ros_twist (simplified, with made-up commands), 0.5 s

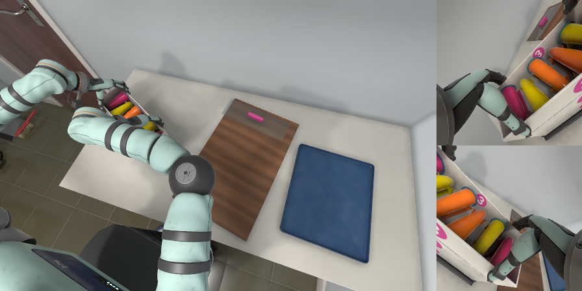R 478 140 189, 0 0 -100, 94 -35 0, 81, tips 10 -16 100, 18 88 103, 4 88 105. L 548 328 187, 0 0 -100, -94 35 -1, 81, tips 10 17 100, 19 -88 104, 4 -87 105. Base. Camera 304 -234 760, 36 22 -91, 43 -90 -5

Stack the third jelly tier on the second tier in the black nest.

right_twist: {linear: {x: 0.001, y: 0.001, z: -0.024}, angular: {x: 0.00, y: 0.00, z: 0.00}}
right_gripper: {position: 0.077}
right_thumb: {thumb_x: 0.000, thumb_y: 0.000, thumb_z: 0.000}
right_index: {index_x: 0.000, index_y: 0.000, index_z: 0.000}
right_middle: {middle_x: 0.000, middle_y: 0.000, middle_z: 0.000}
left_twist: {linear: {x: 0.000, y: -0.001, z: -0.025}, angular: {x: 0.00, y: 0.00, z: 0.00}}
left_gripper: {position: 0.077}
left_thumb: {thumb_x: 0.000, thumb_y: 0.000, thumb_z: 0.000}
left_index: {index_x: 0.000, index_y: 0.000, index_z: 0.000}
left_middle: {middle_x: 0.000, middle_y: 0.000, middle_z: 0.000}
cmd_vel: {linear: {x: 0.000, y: 0.000}, angular: {z: 0.000}}
